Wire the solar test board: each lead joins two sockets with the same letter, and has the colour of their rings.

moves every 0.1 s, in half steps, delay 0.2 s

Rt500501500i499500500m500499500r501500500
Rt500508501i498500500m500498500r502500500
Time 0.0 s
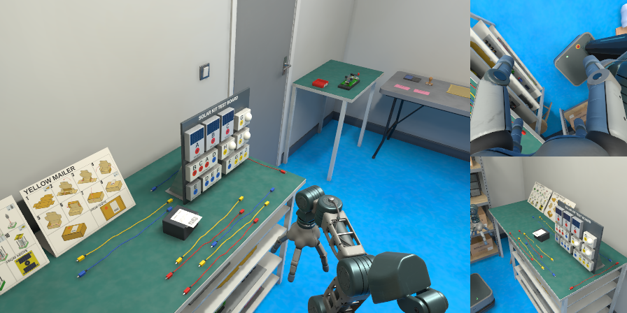C532 R568751491500600500458500409161t500407658i593500658m500593658r407500658e590694424

Rt500530507i481500506m500481506r519500506
Rt500535506i481500506m500481506r519500506
Rt500535503i481500505m500481505r519500505
Rt500531498i480500503m500480503r520500503
Rt500525495i480500502m500480502r520500502
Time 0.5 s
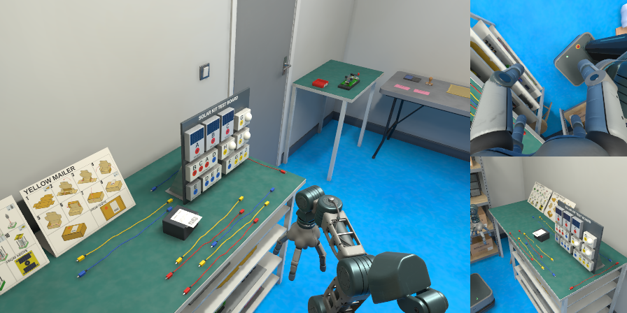C532 R568751490500600500458500409128t500433664i580500662m500580662r420500662e590694424

Rt500518494i480500501m500480501r520500501
Ri481500500m500484500r516500500
Ri485500499m500488499r512500499
Ri489500498m500491498r509500498
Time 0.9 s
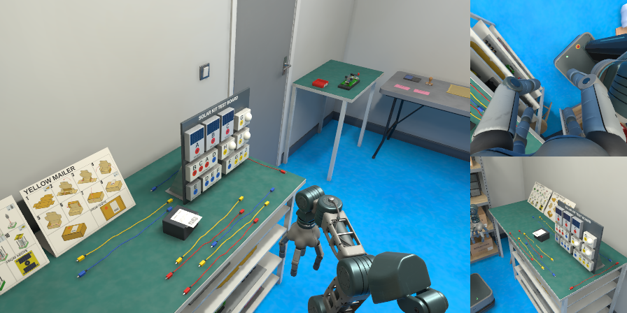C532 R568751490500600500458500409070t500468659i557500665m500557665r443500665e590694424

Ri492500498m500493498r507500498
Ri493500498m500494498r506500498
Ri494500498m500494498r506500498
R500494500i494500497m500494497r506500497
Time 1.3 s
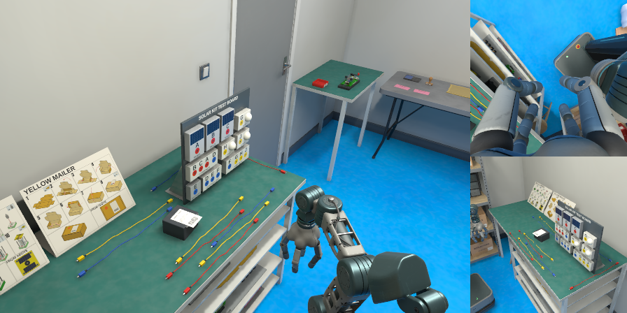C532 R568751490500600500458500409053t500472658i541500664m500543664r457500664e590694424

R500482500i495500497m500494497r506500497e500482500
R500464500i495500497m500494497r506500497e498464499
R500450500i495500497m500494497r506500497e502452501
R500444500m500496498r504500498e510452502
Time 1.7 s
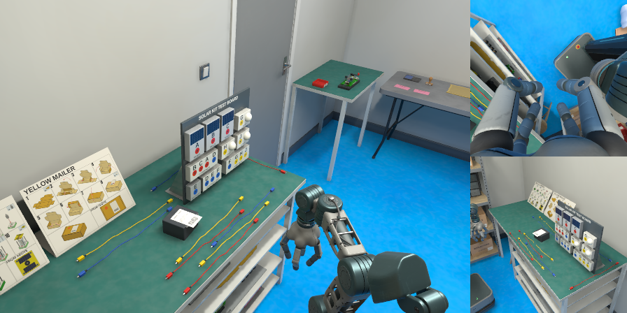C532 R568749491500600500459500409046t500472658i533500661m500536660r464500660e591693424

R500446500e508454501
R500452500e502454501
R498460499e493456497
R500476500e489468495
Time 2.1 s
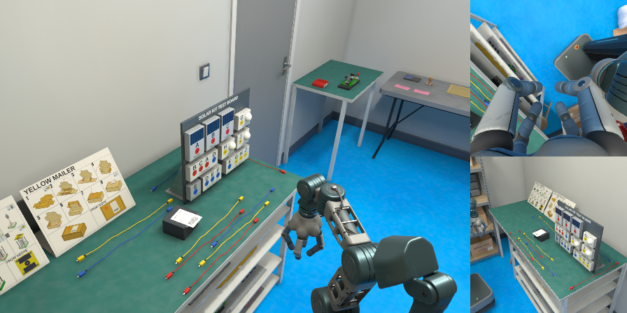C532 R568738491500600500458500409041t500472658i529500658m500531658r469500658e592683424

Re493486497
hold
hold
hold
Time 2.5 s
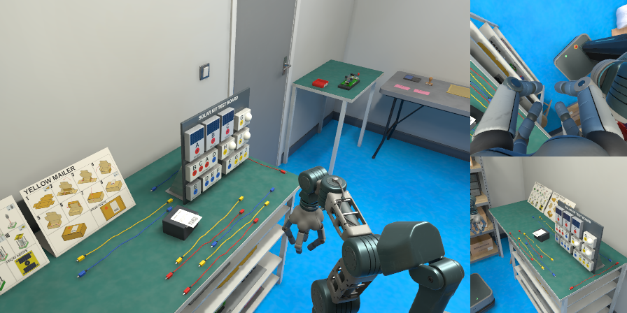C532 R568733491500600500458500409041t500472658i529500658m500531658r469500658e591676423

hold
B500500498
B501500493
B503500486
B505500478
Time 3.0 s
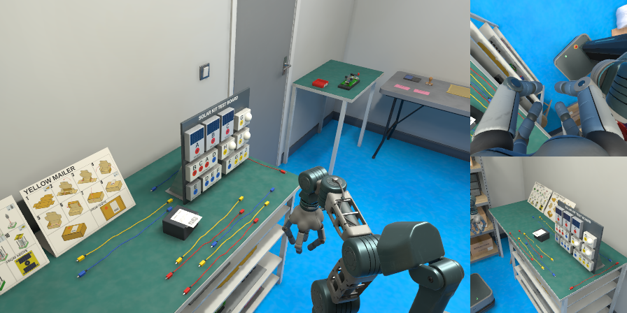C532 R568733491500600500458500409041t500472658i529500658m500531658r469500658e591676424

R500500500 B506500470
B507500463
B508500456
B509500450
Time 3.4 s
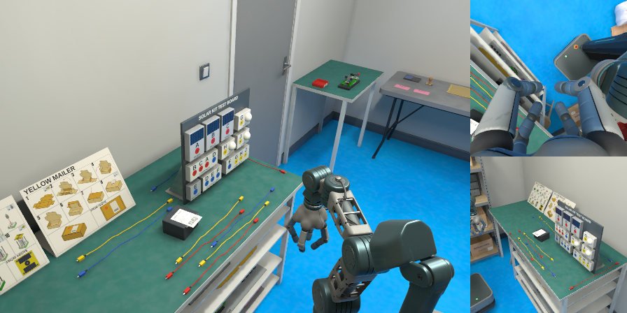C532 R572733492500600500453500412041t500472658i529500658m500531658r469500658e591676424

R500500500 B511499445
B512499440
B513499435
B513499430
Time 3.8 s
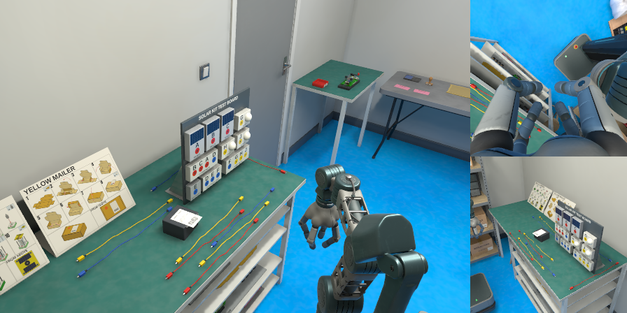C532 R583733496500600500440500420041t500472658i529500658m500531658r469500658e591676425

R502500501 B514499426
B515499423
B516499421
B516499418
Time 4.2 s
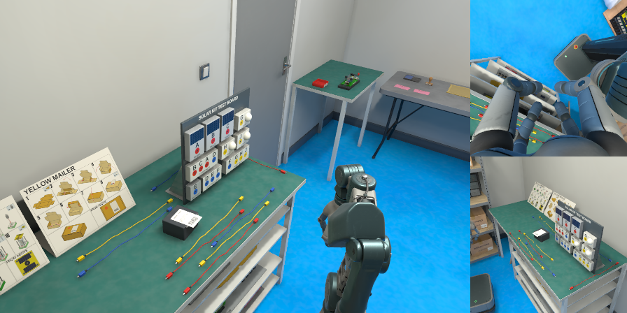C532 R599733497500600500425500434041t500472658i529500658m500531658r469500658e592676427

B516499417
B516498416
B516498416
B516498417
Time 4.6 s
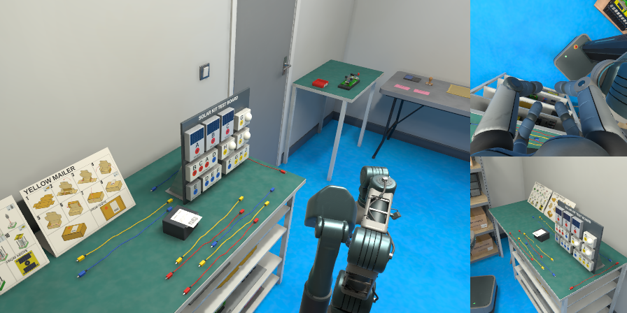C532 R618733496500600500411500454041t500472658i529500658m500531658r469500658e594676429

B516498420
B516499422
B515499424
B514499427
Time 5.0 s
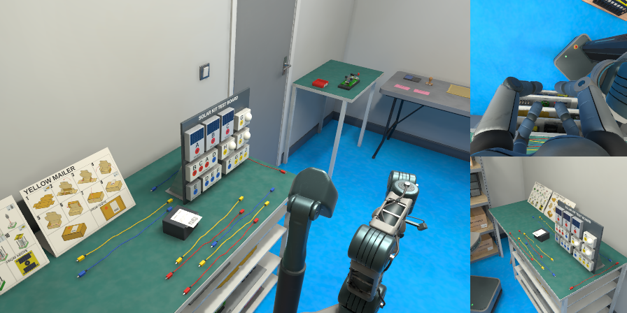C532 R636733489500600500402500478041t500472658i529500658m500531658r469500658e596676430

B513499430
B512499436
B512499440
B511499446
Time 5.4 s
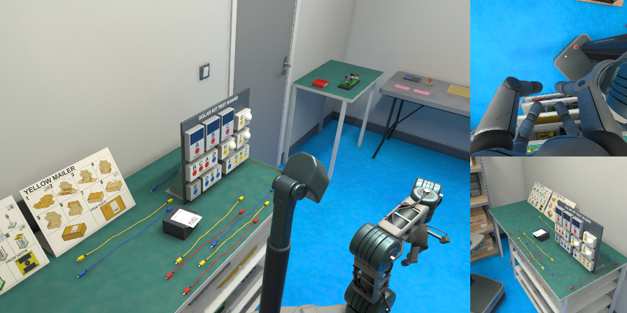C532 R650733479500600500400500500041t500472658i529500658m500531658r469500658e598676431

B509499452
B508499459
R498498499 B507499465
B505499472
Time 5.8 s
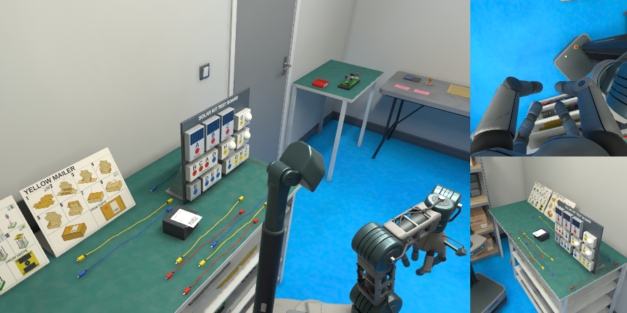C532 R659733470500600500401500517041t500472658i529500658m500531658r469500658e600676431

B504499479
R500500500 B502499487
B501499494
R499500502 B502499502
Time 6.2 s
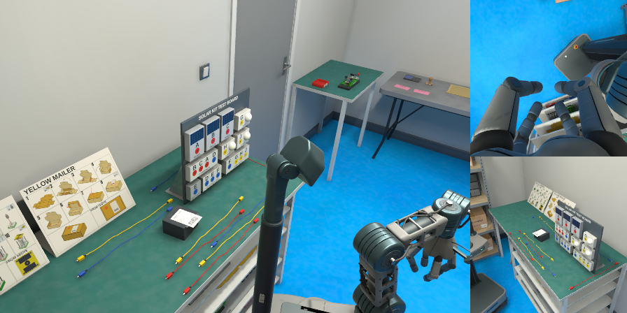C532 R663733465500600500403500526041t500472658i529500658m500531658r469500658e600676431

B505499509
R499500502 B508499520
B512500530
B516500539
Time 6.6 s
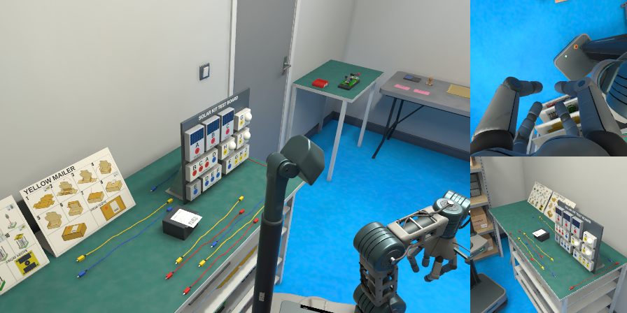C532 R663733466500600500403500526041t500472658i529500658m500531658r469500658e601676433

R498500504 B520500546
B523501554
B525501563
B528502569
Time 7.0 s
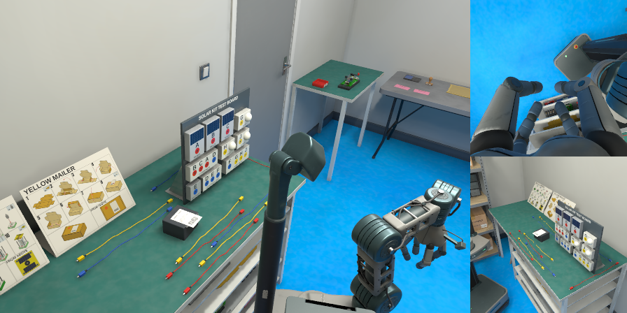C532 R661733481500600500401500517041t500472658i529500658m500531658r469500658e602676442

B531502574
R499498502 B534503579
B535503583
B536503585
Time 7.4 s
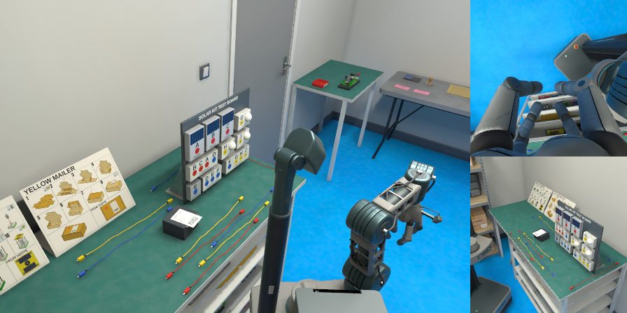C532 R652733508500600500400500498041t500472658i529500658m500531658r469500658e601676458

B537504585
B538504586
B538504585
R498500499 B538504583
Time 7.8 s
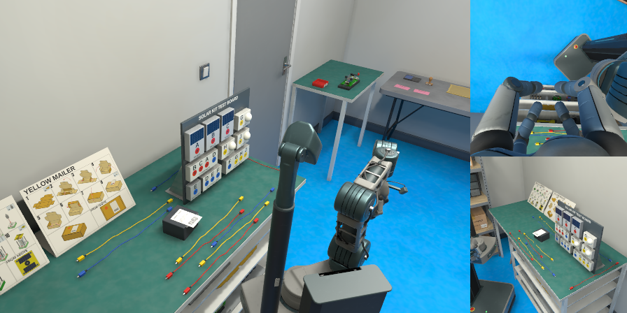C532 R633733540500600500403500474041t500472658i529500658m500531658r469500658e596676480

B537504582
B536504578
B534503573
B532503567
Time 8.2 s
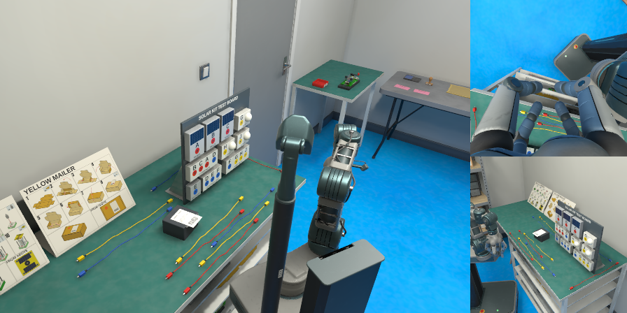C532 R606733568500600500413500450041t500472658i529500658m500531658r469500658e585676500

B530503563
B527503558
B524502551
R503500499 B521502544
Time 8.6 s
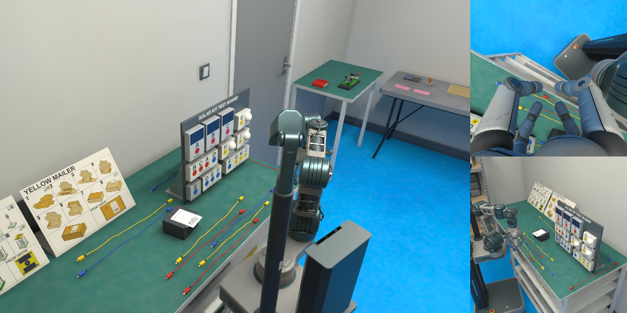C532 R577733586500600500426500433041t500472658i529500658m500531658r469500658e572676515

B518502538
B515502531
B511502522
B507501514
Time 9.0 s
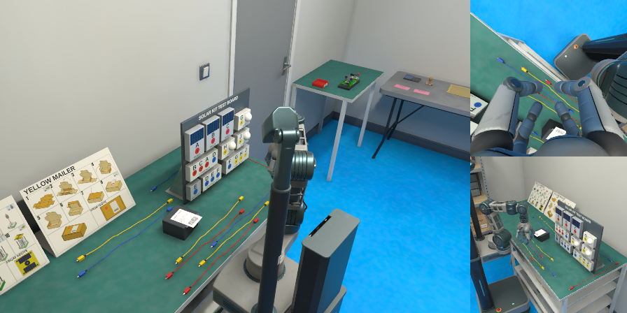C532 R556733594500600500436500423041t500472658i529500658m500531658r469500658e561676523

R503500499 B503501508
hold
hold
hold
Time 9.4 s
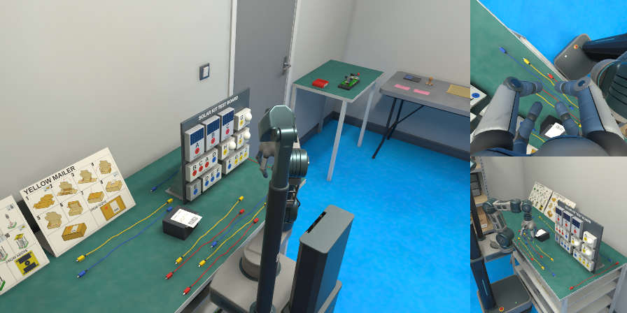C532 R549733596500600500440500420041t500472658i529500658m500531658r469500658e557676526

B500500500
R497500501
R490504502500496500500
R477512503499492502500e508498506
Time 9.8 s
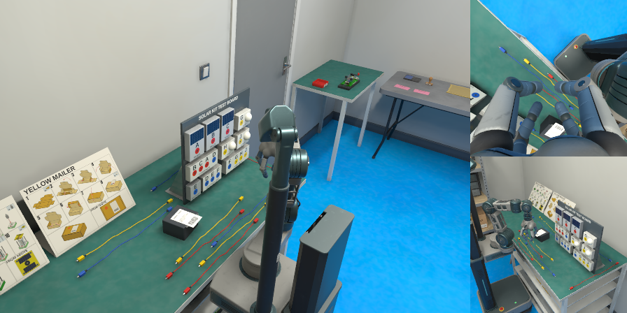C532 R549733596500600500440500420041t500472658i529500658m500531658r469500658e557676526

R462518502499490502500e516498509
R450524501498486504500e516496513
R437532500498482504500e516496518
R426538495498478504500e518496520
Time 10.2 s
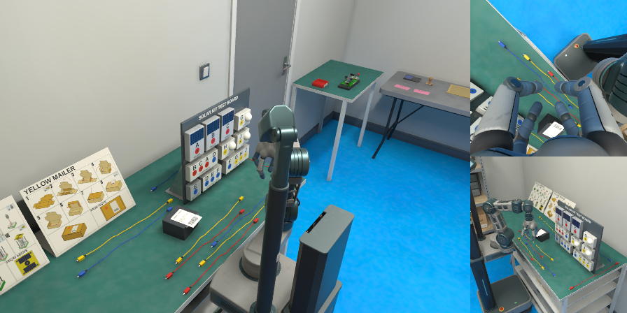C532 R545735597499600499444499417041t500472658i529500658m500531658r469500658e559676527

R419544486498476504500e516496524
R413546474498474504500e514494528
R409550464498472504500e511494531
R411552454499470502500e505496530
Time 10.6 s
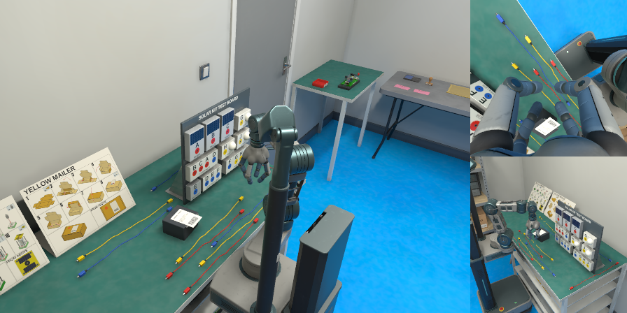C532 R530742595497600498457497410041t500472658i529500658m500531658r469500658e562675531

R417554444499470502500e500496530
R424554433500470500500e497496529
R434554429500470500500e493498527
R444550427503470499500e488498523
